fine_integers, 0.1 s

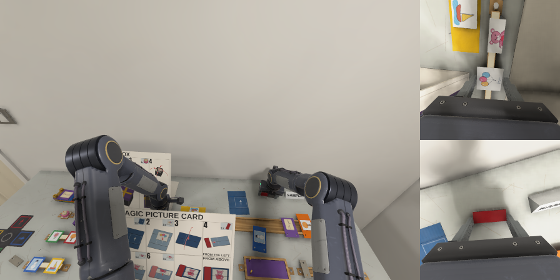R 670 -185 14, 25 -1 -97, -4 -100 0, 74. L 429 302 30, 0 -1 -100, -99 -13 0, 61. Base. Camera 59 17 818, 78 15 -61, 19 -98 0
66974,-18464,1414,31096,-689,3987,7430,42922,30220,3030,23575,-20667,25,6111,0,0,0

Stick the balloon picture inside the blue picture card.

66880,-18438,1130,31099,-684,3936,7016,42921,30227,3031,23583,-20679,23,5248,2,2,0
